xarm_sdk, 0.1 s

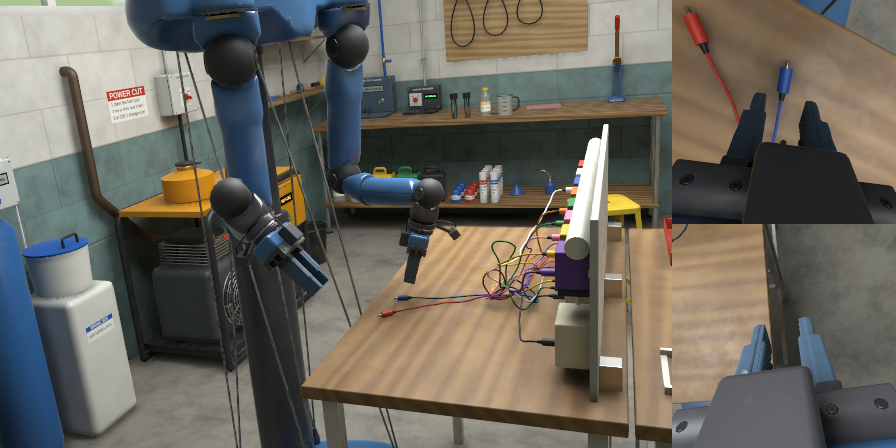R 392 -388 252, 65 20 -73, 30 -95 0, 28. L 274 129 69, -24 -13 -96, -47 88 0, 34. Base. Camera 1142 -1275 681, -59 76 -27, 80 59 -10
right.set_servo_cartesian([392.3, -387.5, 252.0, 179.9, -42.9, 17.4])
right.set_gripper_position(257)
left.set_servo_cartesian([273.8, 128.9, 69.2, 179.7, -15.9, -151.7])
left.set_gripper_position(304)
base.move(0.0, 0.0, 0.0)

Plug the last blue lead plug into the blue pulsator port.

right.set_servo_cartesian([392.2, -387.3, 252.1, 179.9, -42.9, 17.4])
left.set_servo_cartesian([267.0, 124.6, 42.5, 180.3, -15.9, -151.4])
base.move(-0.1, 0.0, 0.0)
